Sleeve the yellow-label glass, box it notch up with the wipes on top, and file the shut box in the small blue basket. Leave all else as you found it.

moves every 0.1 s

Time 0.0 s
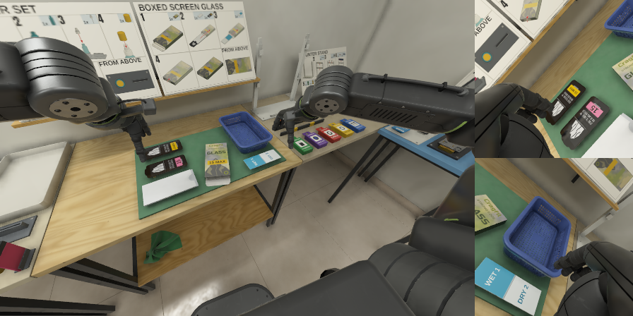C545 R534577351500600500469500595081t513490603i518589604m503590605r489590602l476588586e609537293 L443563324500600500531500405081t513510603i518411604m503410605r489410602l476412586e394508249

R500499499 L500499499
R500497499 L500498499
R500493499e499493501 L500493499e500494501
R499486499e499486501 L499487499e500487501
R499478498e499478501 L499478498e500479501
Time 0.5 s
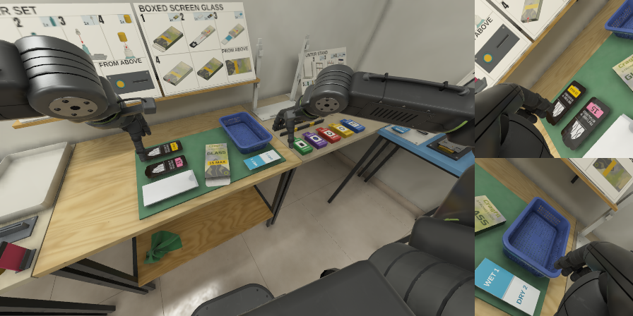C545 R534576351500600500469500595081t513490603i518589604m503590605r489590602l476588586e609537293 L443562324500600500531500405081t513510603i518411604m503410605r489410602l476412586e394508249

R499471498e499473501 L499472498e500474500
R500465498e499469500 L500465498e500471499
R500465499e499469500 L500465499e501470500
R500467499e499470501 L500467499e500471500
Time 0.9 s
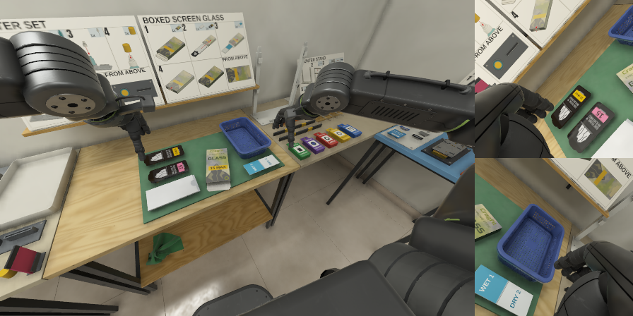C545 R534575350500600500469500595081t513490603i518589604m503590605r489590602l476588586e609536293 L443561324500600500531500405081t513510603i518411604m503410605r489410602l476412586e394508249

R500471499e499471501 L499471499e500472501
R500471499e499471501 L499471499e500472501
R500471499e499471501 L499471499e500472501
R499469499e499470501 L500470498e500471500
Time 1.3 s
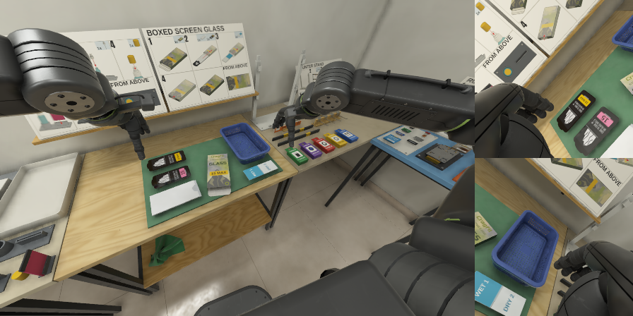C545 R534575350500600500469500595081t513490603i518589604m503590605r489590602l476588586e609536293 L442561324500600500531500405081t513510603i518411604m503410605r489410602l476412586e394508249

R499471499e499471501 L500471498e500472501
R499471499e499471501 L500472498e500472501
R500472499e500471501 L500472499e500472501
R500471499e500471501 L499471499e500471501
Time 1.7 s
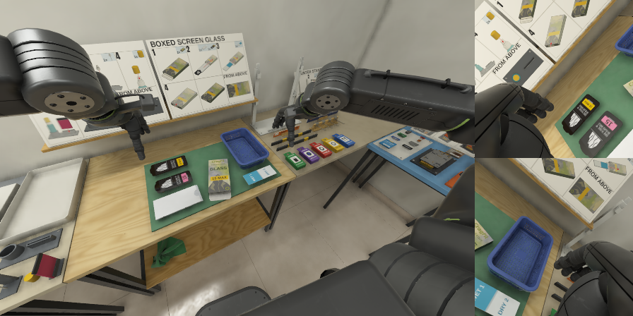C545 R534575351500600500469500595081t513490603i518589604m503590605r489590602l476588586e609536293 L443561324500600500531500405081t513510603i518411604m503410605r489410602l476412586e394508249

R500470498e500470501 L499470499e500470501
R500468498e499469501 L499469499e500470501
R499470498e499469501 L500470498e500470501
R499474499e499470501 L500474498e500471502
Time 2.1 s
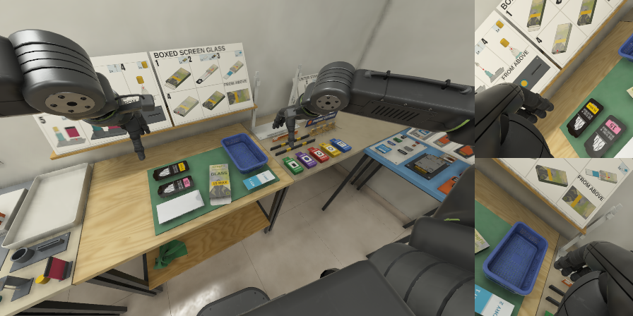C545 R534575350500600500469500595081t513490603i518589604m503590605r489590602l476588586e609537293 L442561324500600500531500405081t513510603i518411604m503410605r489410602l476412586e394508249

R499481499e500476501 L500481498e500477502
hold
hold
hold
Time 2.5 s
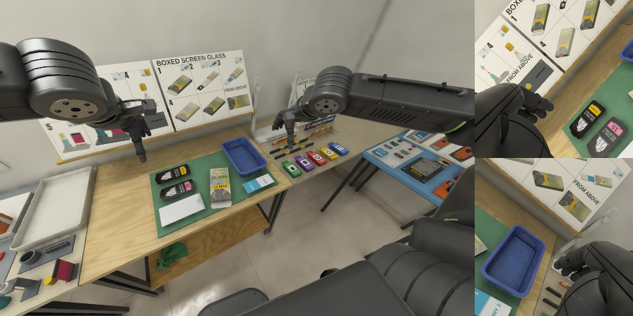C545 R534577351500600500469500595081t513490603i518589604m503590605r489590602l476588586e609537293 L443563323500600500531500405081t513510603i518411604m503410605r489410602l476412586e394508249

hold
R500498498
B502497505
B508491516
L500499500 B516483532
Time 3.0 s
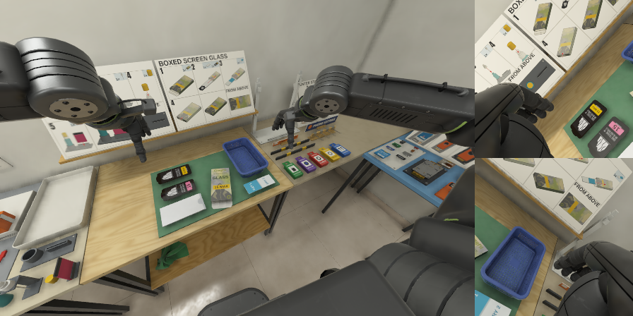C545 R534576351500600500469500595081t513490603i518589604m503590605r489590602l476588586e609537294 L443562324500600500531500405081t513510603i518411604m503410605r489410602l476412586e394508251

B524475547
B531468560
B536464568
B538462572
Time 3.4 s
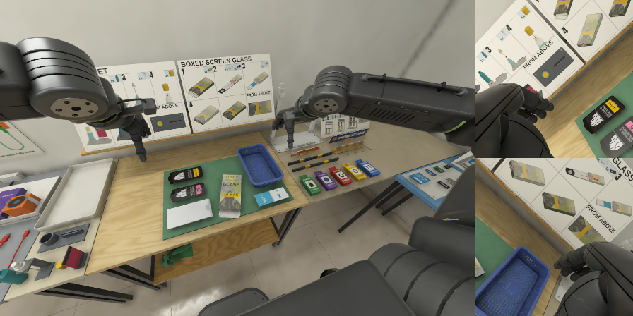C545 R534577351500600500469500595081t513490603i518589604m503590605r489590602l476588586e608537293 L442563324500600500531500405081t513510603i518411604m503410605r489410602l476412586e394509250

B537462572
B535465567
B530469559
B524475547
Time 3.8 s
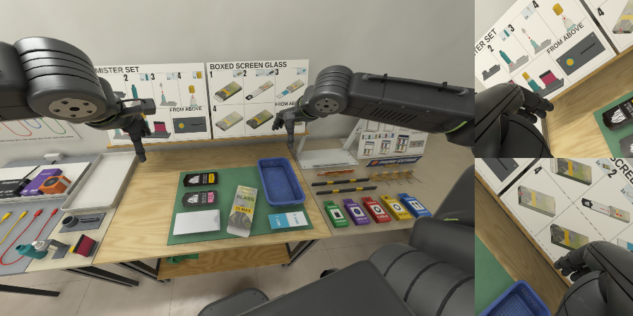C545 R534577350500600500469500595081t513490603i518589604m503590605r489590602l476588586e608537296 L442562323500600500531500405081t513510603i518411604m503410605r489410602l476412586e394508248

B516483532
B508492515
hold
hold
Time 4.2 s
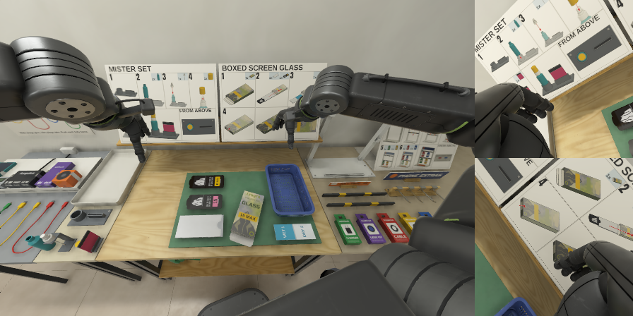C545 R534577350500600500469500595081t513490603i518589604m503590605r489590602l476588586e609537292 L442562323500600500531500405081t513510603i518411604m503410605r489410602l476412586e393508248

hold
hold
hold
hold
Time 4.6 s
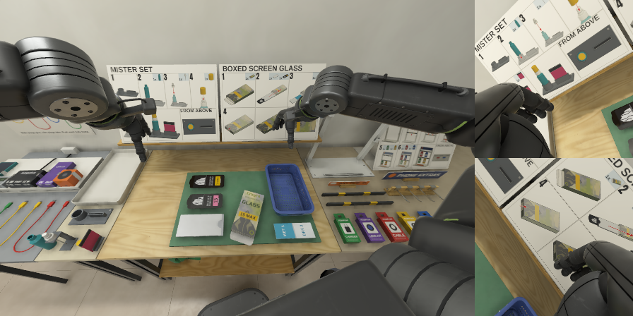C545 R534577351500600500469500595081t513490603i518589604m503590605r489590602l476588586e609537293 L443562324500600500531500405081t513510603i518411604m503410605r489410602l476412586e394508249

hold
hold
Li500499500
Lt500505498i500494497m500497498r500499500
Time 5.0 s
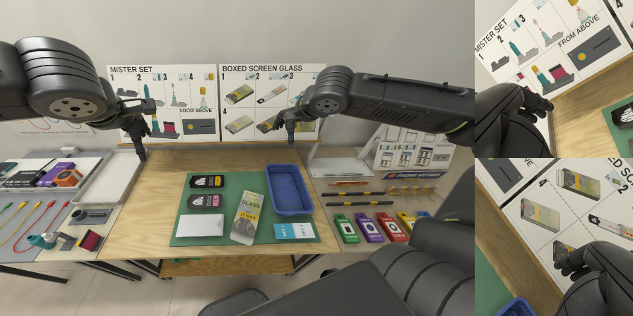C545 R534577350500600500469500595081t513490603i518589604m503590605r489590602l476588586e609537293 L443562324500600500531500405081t513510603i518411604m503410605r489410602l476412586e394508249

Lt500512494i500489494m500490495r500494497l500497498
Lt498516490i500484490m500484490r500488493l499492494
Lt500516487i500482486m500483488r500486491l498486488
Lt500510491i500486489r500486489l498485486
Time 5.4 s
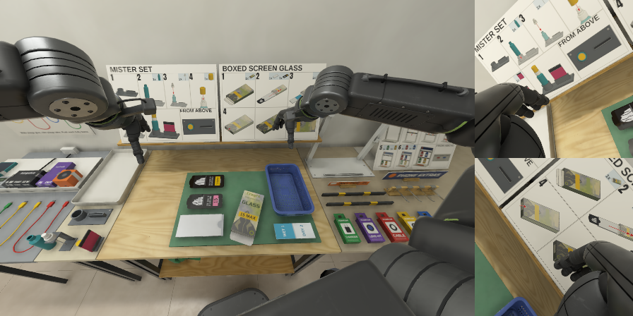C545 R534577350500600500469500595081t513490603i518589604m503590605r489590602l476588586e609537293 L443562324500600500531500405081t512526595i518397597m503396597r489400596l476406581e394508249

Lt501505495m500493494
Lt500502498r500493494
Li500499499l500498497
R497502499 L499502499500501500500t500497504i500507505m500505504r500505504l502505505
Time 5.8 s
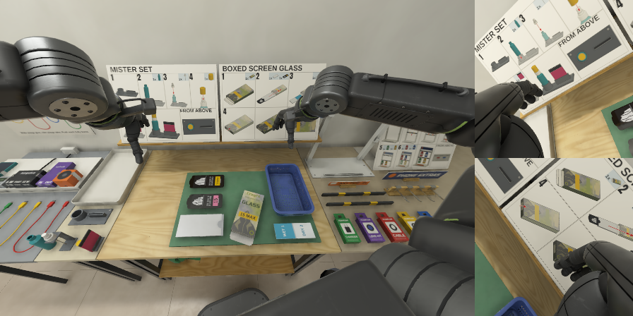C545 R534577350500600500469500595081t513490603i518589604m503590605r489590602l476588586e609537293 L443562324500600500531500405081t513531589i518390590m503389591r489389588l474395570e394508249

R492506500500501500500 L499506498501504500500t500491508i500512509m500511509r500512509l502510510
R483514502 L499514497501508499500t500489509i500513509m500512509r500512509l502511511
R471525505500503500500 L498524495502514499500t500491506i500513508m500512508r500512508l500511509
R459535508500504500500 L498534493503519498500t500494503i500513507m500513507r500512507l500510507
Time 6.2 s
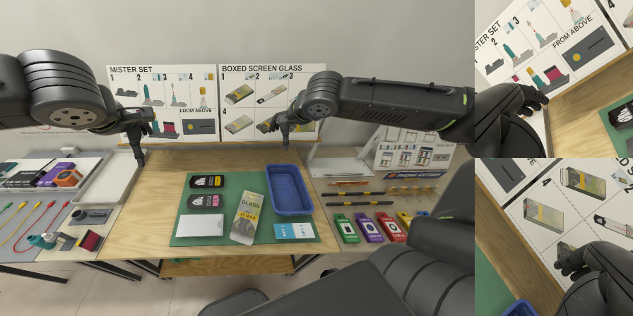C545 R530580351500600500470500596081t513490603i518589604m503590605r489590602l476588586e606535296 L442566323500600501524501403081t512521598i518403600m503401600r489402597l477408583e392511249

R450543510500505500500e456492543 L497541493504523497500i500511505m500512505r500512505l500512507
R445547510501505500500e449499546 L497545492504525497500t500495502i500511503m500512503r500512503l500509505
R444549510501505500500 L497547492504526497500t500493504i500509502m500511501r500511501l500509504e477534491
R443549510501505501500 L498547491504527497500t500492504i500510501m500512500r500512500l500511503e479534490
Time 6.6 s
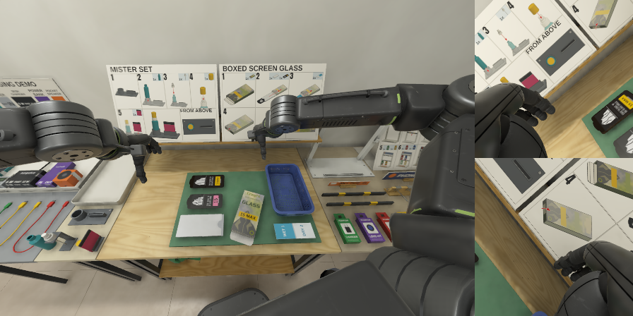C545 R515594355501600499476501597081t513490603i518589604m503590605r489590602l476588586e592533309 L442579322503600504499504400081t512515601i518417605m503416605r489417602l476420590e385521247

R443550510501505501500 L498547491505527497500t500491503i500512500m500512500r500511500l501511502e482532491
R443550510501506501500 L498547491505527497500t500488502i500511500m500512500r500511500l500511501e483534492
R443550510501506501500 L498547491505527497500t500490501i500511500m500512500r500512500l500511500e484537493
R443550511501506501500 L498547492504526497500t500488500i500512500m500512500r500512500l500510500e486540495
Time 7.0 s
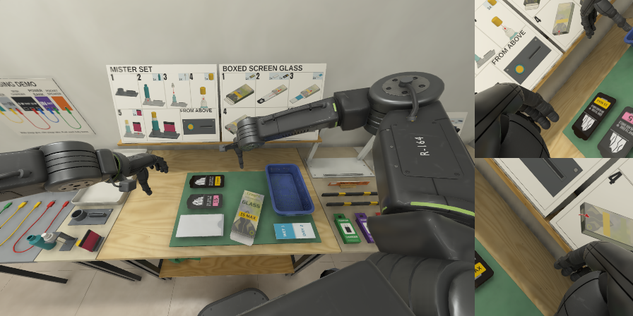C545 R498609359501600499481501598081t513490603i518589604m503590605r489590602l476588586e572537321 L442594320507599507471509405059t512502604i518430605m503431605r489430602l477434592e379531244

R443550511501505501500 L497548492504526497500t500488500i500512500m500512500r500512500l500510500e488537495
R444550511501505501500 L497548492504526497500t500488500i500512500m500512500r500512500l500504500e491537497
R444549511501505501500 L498548492505527497500t500488500i500506500m500505500r500506500l500504500e494535500
R444549510501506501500 L498547493505527497500t500488500i500506500m500505500r500505500e497533504
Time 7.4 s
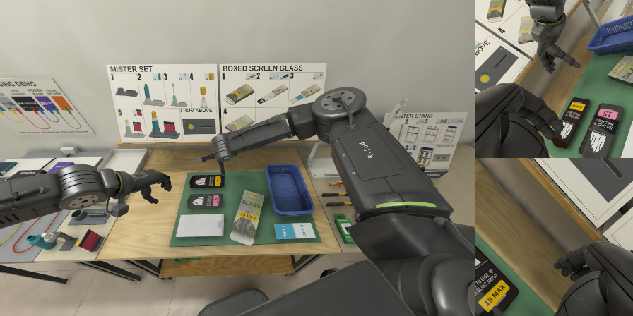C545 R481625362501600499487501599081t513490603i518589604m503590605r489590602l476588586e551547326 L441609317513599508445514417032t512489604i518444606m503444605r489444602l477443592e376542243

R444549510501506501500e433549497 L498547493505526498500t500488500m500503500
R445549511501506501500e436556490 L498547494505526498500i500501500m500501500
R446548511501505501500 L498547494505526498500t501494499i500505499m500503500
R452544509501505501500 L499546494505527497500t500499500i500501500m500501500
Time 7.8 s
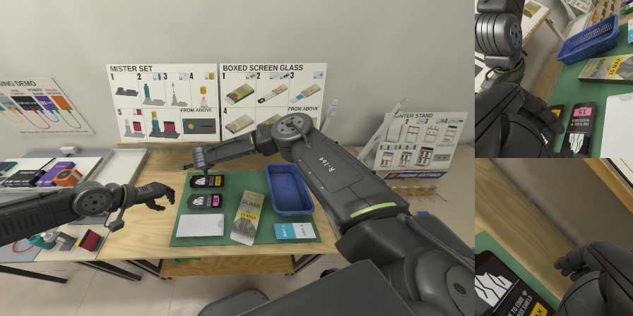C545 R464640366501600499493501600081t513490603i518589604m503590605r489590602l476588586e532562324 L441623316517598508425518436018t513477604i518447605m503446605r489446602l477445592e376554244

R462535507 L499546493506527497500t500498500i500501500
R474524504502503501500 L499546492506527496500t501488497i500505498m500503499
R486513502 L500545492506526497500t500497500i500499500m500499500
L501541493505524497500m500499500
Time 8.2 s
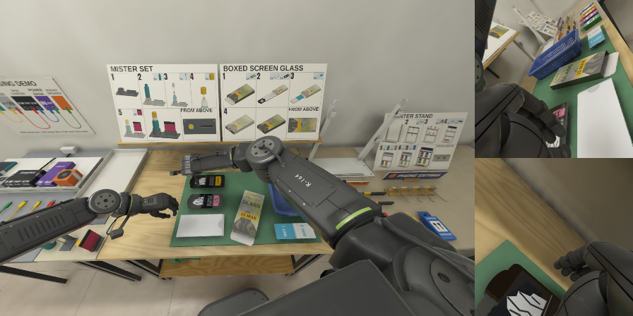C545 R454649368500600499496501600081t513490603i518589604m503590605r489590602l476588586e519572318 L440636314522597507412523458009t513471603i518451604m503449605r489446602l477445592e378570244

L501532495504519498500
L501522497503513499500e510518511
L501512498e506508508
L501506498501504500500
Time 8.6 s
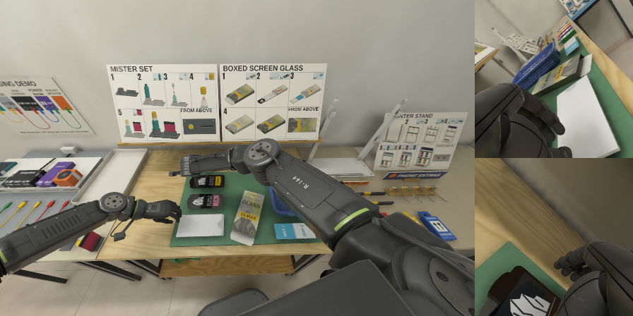C545 R453650368500600500497500600081t513490603i518589604m503590605r489590602l476588586e518573318 L440646313526596506406526477014t513473604i518448605m503447605r489446602l477445592e381577246

hold
L501500499
hold
hold
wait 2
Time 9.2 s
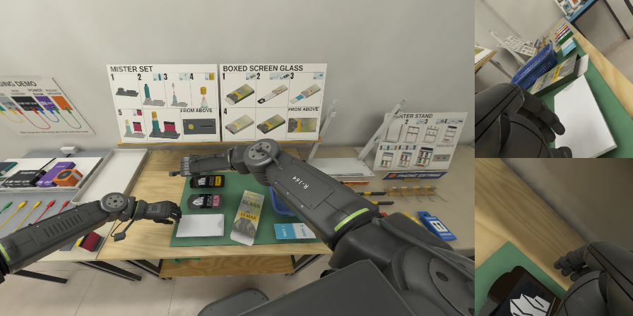C545 R453650368500600500497500600081t513490603i518589604m503590605r489590602l476588586e518573318 L440647312526596506406527479014t513474604i518448605m503447605r489446602l477445592e381577247

R502499499
R503498499 L502498499
hold
hold
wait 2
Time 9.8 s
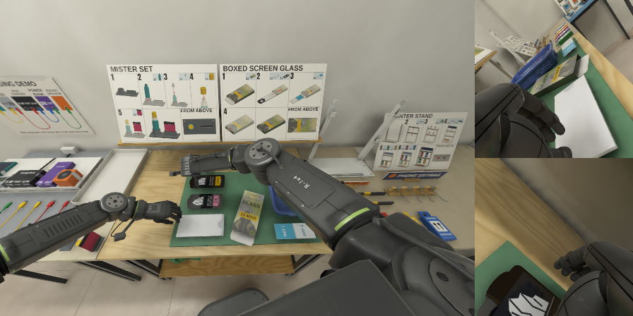C545 R453650368500600501497499600081t513490603i518589604m503590605r489590602l476588586e518573318 L440647312526596506406526479014t513474604i518448605m503447605r489446602l477445592e381577247

R501504499
R501509500
R501517500e494519491
R502522500e493525489
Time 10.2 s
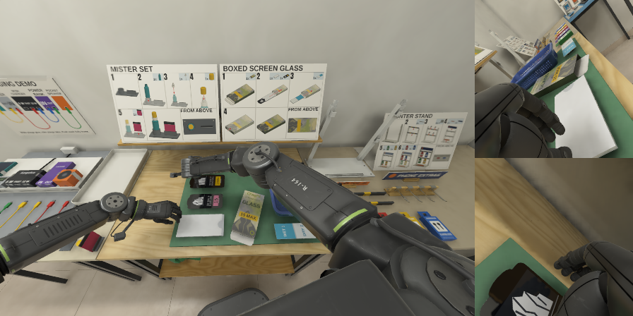C545 R453653369500600500497500600081t513490603i518589604m503590605r489590602l476588586e517575317 L440647312526596506406526479014t513474604i518448605m503447605r489446602l477445592e381577247

R502522500e493526488
R502520499e494523488
R502516499e493518490
R502512499e494514491
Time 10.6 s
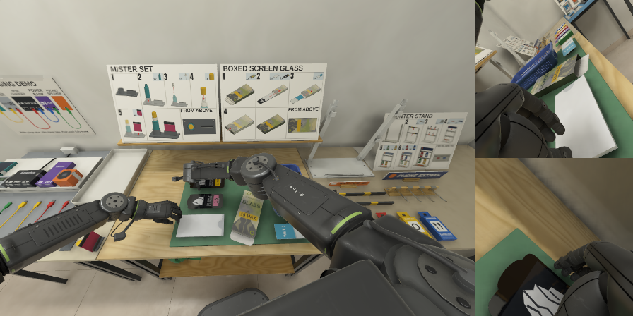C545 R453659369500600500497500600081t513490603i518589604m503590605r489590602l476588586e516582314 L440647312526596506406526479014t513474604i518448605m503447605r489446602l477445592e381577247

Re496510494
hold
hold
hold
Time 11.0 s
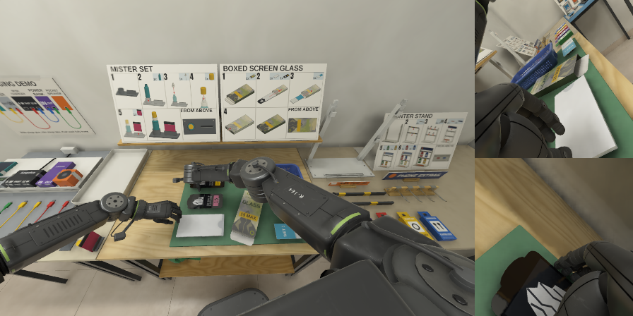C545 R453661369500600500497500600081t513490603i518589604m503590605r489590602l476588586e515584313 L440647312526596506406527479014t513474604i518448605m503447605r489446602l477445592e381577247

hold
Rt500502501i500498501m500497500r500497500l500498501
Rt500505501i500495501m500495500r500495500l500497502
Rt500504501m500495500r500495500
Rt500505500i500495500m500495500r500495500
Rt500506500i500495500m500495500r500495500l500497502
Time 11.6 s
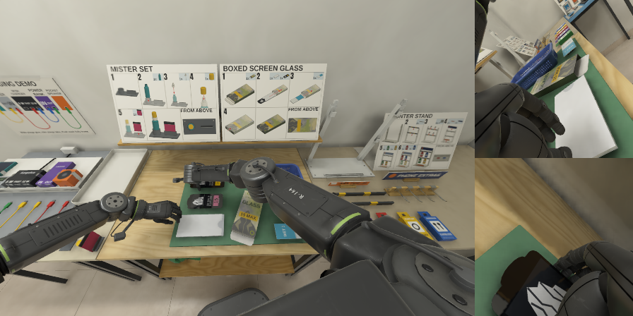C545 R453661369500600500497500600078t513494604i518584605m503584605r490584602l476585587e515584313 L440647312526596506406527479014t513474604i518448605m503447605r489446602l477445592e381577247

Rt500503501i500499500m500499500r500494500l500495502
Rt500506502i500498501r500496500
Rr500499500
Rt499509501i500495501m500498500l500498501
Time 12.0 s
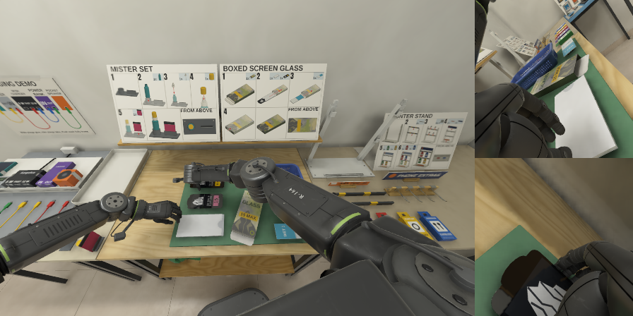C545 R453661369500600500497500600076t513495605i518583605m503583605r489581602l476580589e515584313 L440647312526596506406526479014t513474604i518448605m503447605r489446602l477445592e381577247

Rt499508501m500498500
hold
Rt500506501
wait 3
R502498499
R502496499
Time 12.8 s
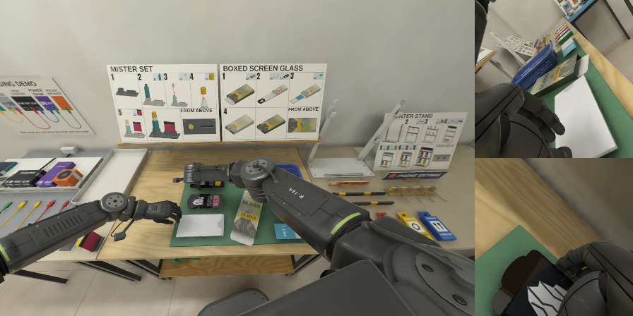C545 R453661369500600500497500600074t513496605i518583605m503582605r489582602l476578590e515584313 L440647312526596506406527479014t513474604i518448605m503447605r489446602l477445592e381577247

R502487499e505500504
R502479499
R502475499
R502476499
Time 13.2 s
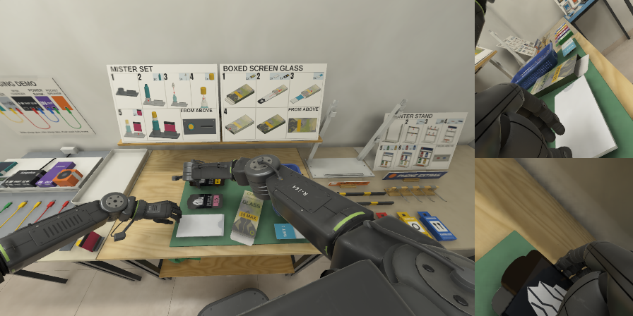C545 R453657369500600501497499600074t513496605i518583605m503581605r489582602l476578590e518583315 L440647312526596506406527479014t513474604i518448605m503447605r489446602l477445592e381577247

R502483499
hold
hold
hold
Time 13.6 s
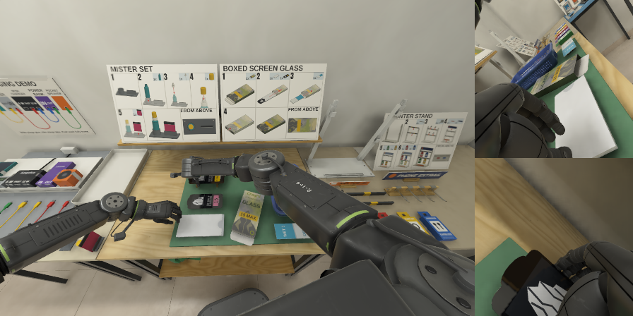C545 R453652368500600501497499600074t513496605i518583605m503581605r489582602l476578590e520581316 L440647312526596506406527479014t513474604i518448605m503447605r489446602l477445592e381577247

hold
R503497498500498500500 L501502500
R505496496500494500500 L501505500
R510493492500487500500 L501512500
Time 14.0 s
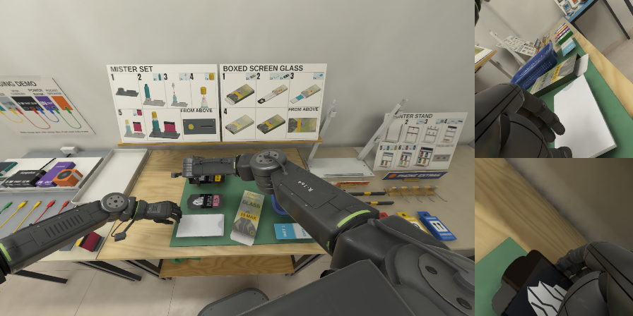C545 R454652368500600501493499600074t513496605i518583605m503581605r489582602l476578590e521581317 L440648313526596506406527479014t513474604i518448605m503447605r489446602l477445592e381578247

R514491488500481500500 L501517500
R518489486500477500500 L501521500
R519488484499475500500e542486514 L501521500
R519487483499473500500 L501519499
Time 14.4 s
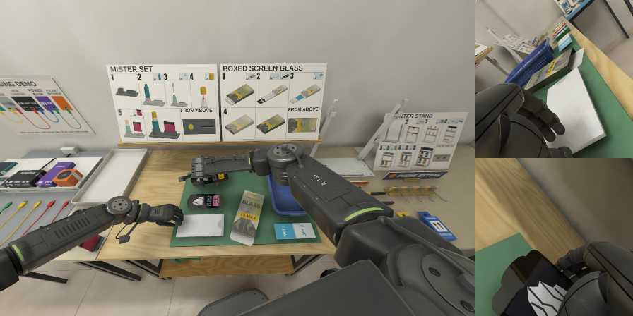C545 R458649364500600501470499595074t513496605i518583605m503581605r489582602l476578590e533578321 L440654313526596506406527479014t513474604i518448605m503447605r489446602l477445592e383581248

R519487483499472500500 L500515499500499501500
R520487482499472500500 L500511499
R520487482499472500500 L500508500
R520487482499472500500 L501507499
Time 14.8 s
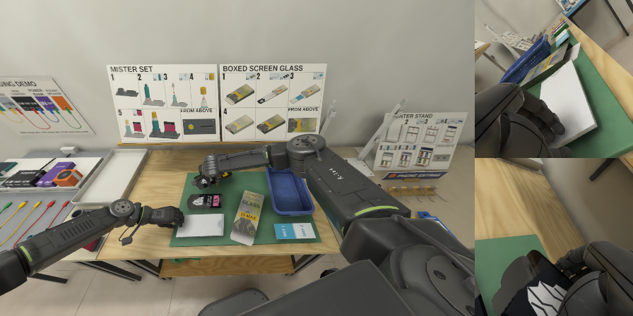C545 R463645360500600501447500585074t513496605i518583605m503581605r489582602l476578590e545573324 L440658313525597506406526478014t513474604i518448605m503447605r489446602l477445592e384584248

R520487483499472500500e531481504 L501506499
R519487483500472500500e528479503 L501505499
R520487483500472500500
R519487483500472500500
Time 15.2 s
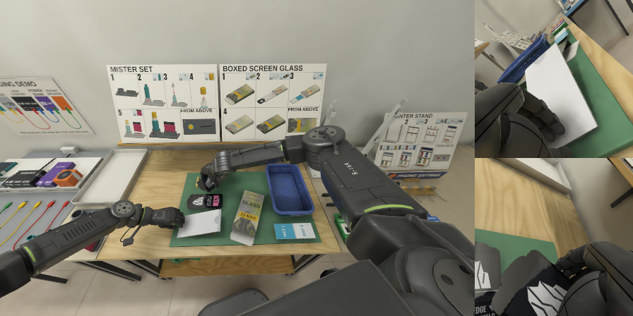C545 R470641354500600501422500563074t513496605i518583605m503581605r489582602l476578590e555568325 L440660313525597506406526478014t513474604i518448605m503447605r489446602l477445592e384585249

R519487483499472500500 L501501499
R519487483499473500500
R519487483499473500500 Li500499500
R519487484500473500500
